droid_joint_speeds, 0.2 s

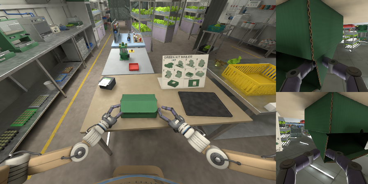R joints 26 48 -85 109 41 -10 -51, 442 -149 120, 84 53 -11, -53 85 0, 10, tips 0 -12 144, 0 14 147. L joints 24 34 -78 94 41 -4 -52, 478 113 102, 87 -50 -3, 50 87 0, 0, tips 0 7 144, 0 -7 146. Torso joints 525. Base. Head 0 44. Camera 100 0 598, 72 0 -70, 0 -100 0

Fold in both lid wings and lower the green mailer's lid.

[0.83, 0.81, 0.14, 0.66, -1.42, -0.51, 0.94, 0.91, 0.000, -0.005, 0.004, 0.000, 0.000, 0.000, 0.00, 0.00, 0.00, 0.00, 0.00, 0.00, 0.00, 1.00, 0.000, 0.005, 0.002, 0.000, 0.006, -0.001, 0.000, 0.000, 0.000, 0.00, 0.00, 0.00]
